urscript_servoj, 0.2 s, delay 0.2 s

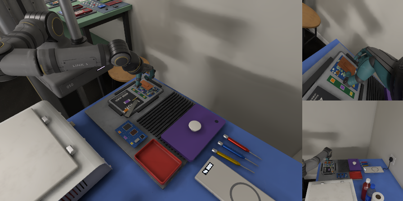R joints 56 85 86 119 -70 51 -30, 404 166 31, 0 0 -100, 9 100 0, 28, tips 13 11 90, 13 67 92, 5 37 62. Torso joints 468. Base. Camera 807 -229 501, -48 51 -71, 75 67 -3
servoj([0.9858, 1.4906, 1.5005, 2.0703, -1.2220, 0.8877, -0.5276])
rq_move(167)
set_thumb([0.013, 0.011, 0.090])
set_index([0.013, 0.067, 0.092])
set_middle([0.005, 0.037, 0.062])
set_torso([0.468])
set_base([0.000, 0.000, 0.0000])

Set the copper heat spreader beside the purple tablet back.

servoj([0.9726, 1.4968, 1.5035, 2.0548, -1.1991, 0.9059, -0.5748])
rq_move(165)
set_thumb([0.013, 0.011, 0.091])
set_torso([0.465])
set_base([0.000, 0.000, -0.0005])
